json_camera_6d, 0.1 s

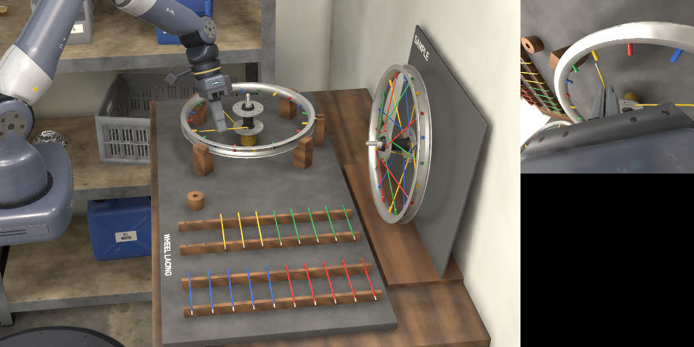R -91 -110 1853, 23 95 22, -28 -15 95, 1. Base. Camera 1036, 0 -83 -56
{"arm": {"position": [-0.091, -0.110, 1.853], "rotation": [-0.932, 0.282, -0.227, -0.276, -0.150, 0.949], "gripper": 0.001}, "base": [0.000, 0.000, 0.000]}

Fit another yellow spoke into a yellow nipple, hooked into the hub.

{"arm": {"position": [-0.093, -0.111, 1.856], "rotation": [-0.933, 0.272, -0.236, -0.280, -0.134, 0.951], "gripper": 0.000}, "base": [0.000, 0.000, 0.000]}
